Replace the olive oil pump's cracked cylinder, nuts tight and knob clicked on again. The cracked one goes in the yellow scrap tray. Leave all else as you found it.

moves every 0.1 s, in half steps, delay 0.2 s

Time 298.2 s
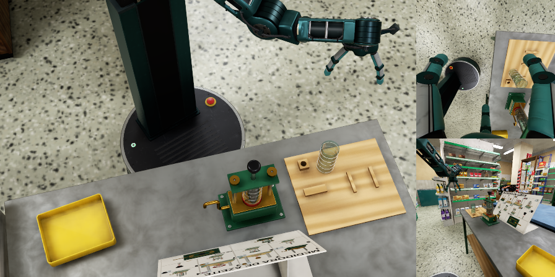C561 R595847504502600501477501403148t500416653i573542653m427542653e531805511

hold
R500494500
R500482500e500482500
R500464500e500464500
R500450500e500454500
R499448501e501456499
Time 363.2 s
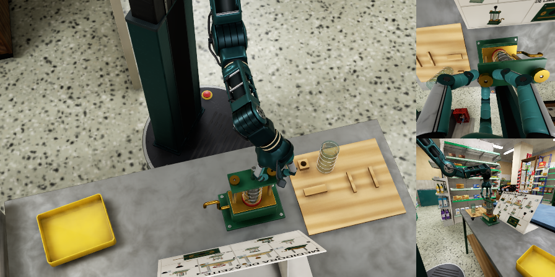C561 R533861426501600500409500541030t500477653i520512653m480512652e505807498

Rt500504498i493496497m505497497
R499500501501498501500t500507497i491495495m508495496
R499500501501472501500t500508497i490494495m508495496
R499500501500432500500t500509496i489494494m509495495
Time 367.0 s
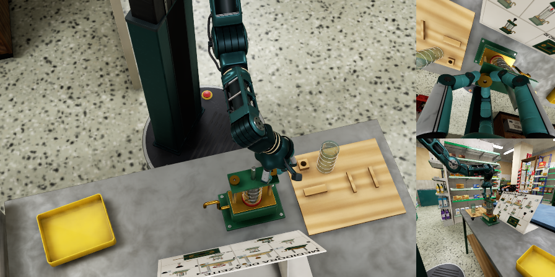C561 R533861426499600500404499471021t500480651i515509651m484509651e506798486

R501498501500428500500t500506498i491495496m508495496
R501498501500466500500t500499500i500500501m501500500
Ri501500500m499500500
R501500501500498500500t500498500i501501500m499501500
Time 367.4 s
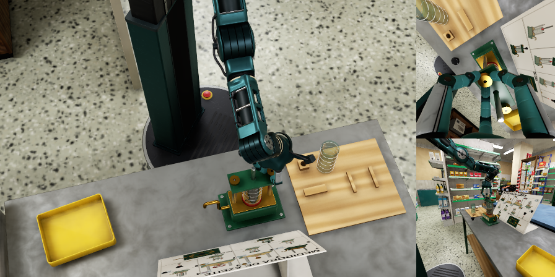C561 R533861426500600500430500428023t500480651i516509652m483510651e509785476

R501500501500518500500t500498500i501501499m499501499
R500500500500554500500
R499502501500584500500t500500499
R499500501500600500500t500501500
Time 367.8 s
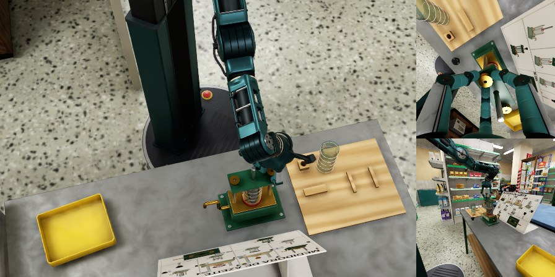C561 R533861426500600500424500435027t500477651i518510652m481511651e509786477

R500500503500610500500t500500501i503502500m498501500
R500500503500614500500t500500501
R501500501499608499500t500499501i499500501m500500502
R503500500499568499500t500503501
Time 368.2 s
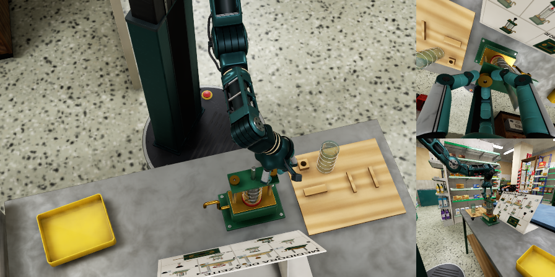C561 R533861426500600500400500503028t500477652i519511651m481511651e505801490

Rm502499501
R499500499t500504500i496498500m504498500
R499500499500502500500t500502499i495497498m505497498
R499500501500500500500t500505497i491495496m509495496
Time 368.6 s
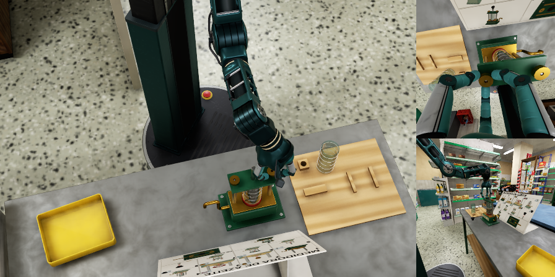C561 R533860426500600500409500542027t500479653i519511653m481511653e505808498

R500500503500490500500t500508496i488493494m512493494
R499500501501452501500t500509496i488493494m512493494
R500500500501414501500m511494494
R500500500500392500500t500509496i488493493m511493494
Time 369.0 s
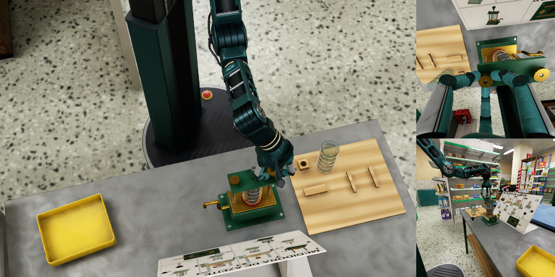C561 R533861426500600500407500537022t500480652i517510652m484509652e505808498

R499500501500386500500t500511495i486492492m513492492
R499498501501394499500t500512494i485491491m515491491
R500500500501402499500i484490491m516490491
R500498500500428500500t500506497i492495496m508495496
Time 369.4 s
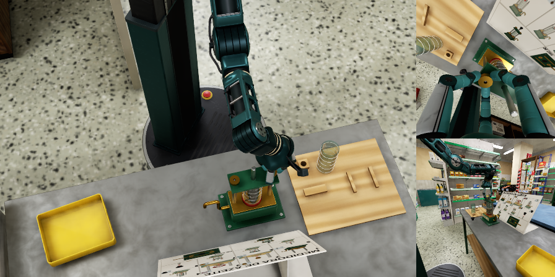C561 R533861426500600500411500454021t500481651i516509652m484509651e507794483

R499498501500466500500t500499500i500500501m500500501
Ri501501500m499500500
R499498501501498501500t500498500i501501500m499501500
R500500500501518501500t500498500i502501499m498501499
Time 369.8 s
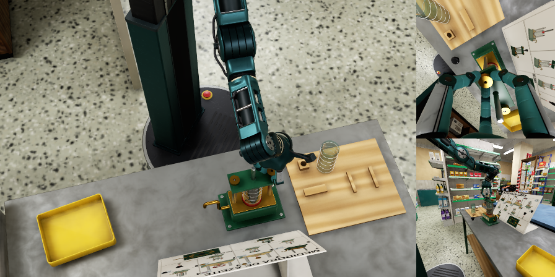C561 R533861426500600500430500428024t500479652i517510652m482510652e509785476

R500500500500554500500t500497500m498501500
R497500500500584500500t500498500i502501500m498501500
R499500501500600500500i502501500m498501500
R501500501499610499500t500499500i502501500m498501500
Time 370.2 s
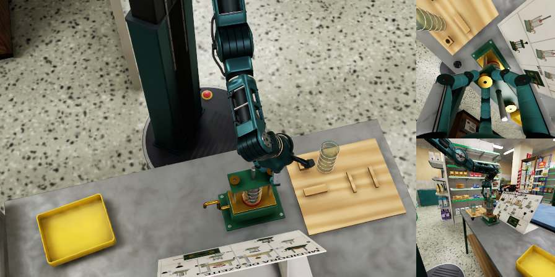C561 R533861426499600501411500455029t500477652i519511652m481511652e507794483

R503500503499614499500t500498501
R501500501500608500500t500501501i499499501m501499501
R501500501500566500500t500503501i497498501m503498501
Rt500505500
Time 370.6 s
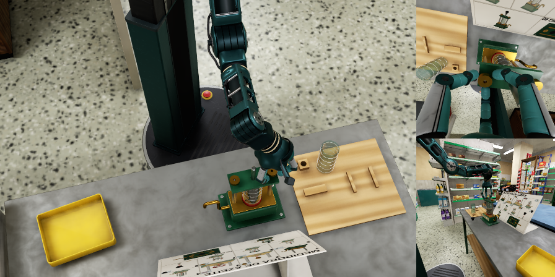C561 R533860426500600500403500524032t500475652i521512652m479512652e505804494

R500500500499504501500t500505500i496498500m504498500
Rt500504499i495497498m505497498
Rt500509496i489493494m512493494
R500500500500490500500t500513494i484491491m517490491
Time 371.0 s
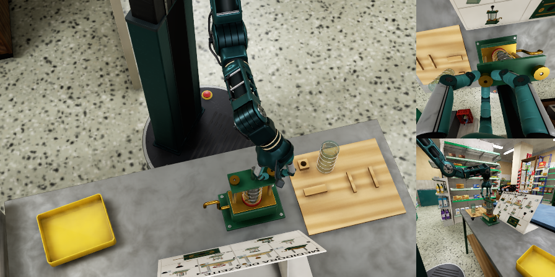C561 R533860426500600500410500543024t500480653i518510653m482510653e505808499

R500500500500454500500m516491491
R499500499500414500500t500509496i488493494m512493494
R499500499500390500500
R499500499500386500500t500511495i486492493m514492493
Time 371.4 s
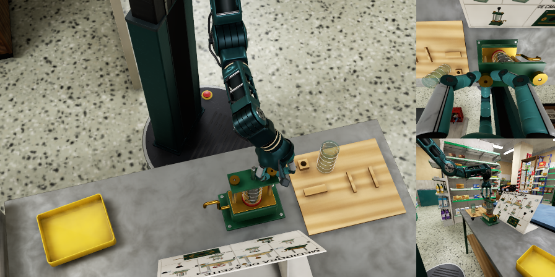C561 R533861426499600500402499522022t500481652i517510652m484509652e505807497

R499500499501394499500t500512494i484491491m515491491
R500500497501402499500t500514493i482490490m517490490
R501498499501426501500
R500498500501464501500
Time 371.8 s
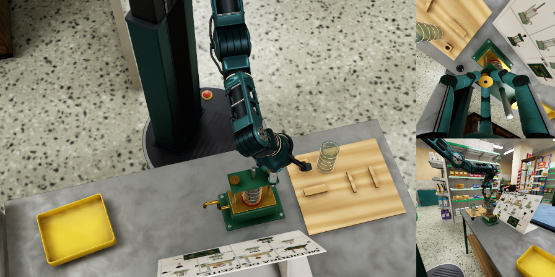C561 R533861426500600500420500440021t500481652i516509652m484509652e508790480

R500498500500490500500
hold
Rt500509496i488493494m512493494
hold
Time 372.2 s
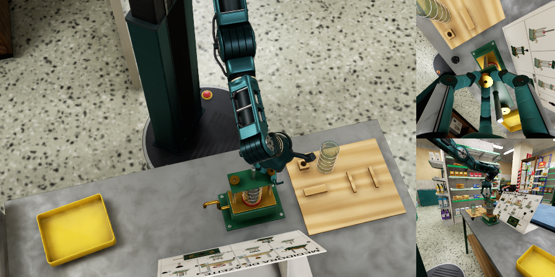C561 R533861426500600500431500428021t500481652i516509652m484509652e509785476

Rt500505498i494496497m506497497
R501500499500502500500t500501500i499500500m501500500
Rt500499500i501500500m499500500
R500500500500500500500t500499500i501501500m499500500
R501500499500518500500t500498499i502501499m499501499
